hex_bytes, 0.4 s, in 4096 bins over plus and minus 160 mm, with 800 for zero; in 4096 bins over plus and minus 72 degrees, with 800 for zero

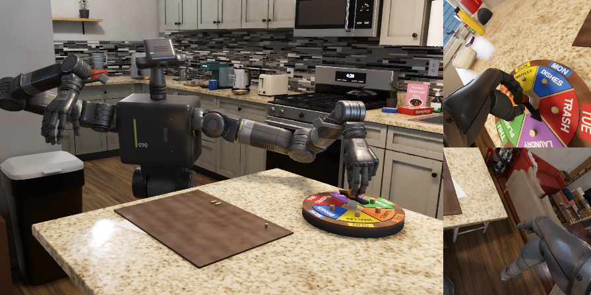R -464 291 1329, 0 100 0, -20 0 -98, 96, tips 15 -12 123, 21 106 124, 4 106 125, -13 107 122, -28 104 102. L 372 398 1182, 0 100 2, -12 -1 99, 24, tips 13 -27 124, 24 -66 125, 7 -66 126, -10 -42 56, -22 -41 52. Base. Camera 484, 0 23 97, 100 -1 0

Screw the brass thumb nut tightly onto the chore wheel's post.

8008008008008008000008008008008008008008008008008008008008008008007FA8027FA803805837B5F7FB8D283281975782B7FD75E836803803813800800800800800800
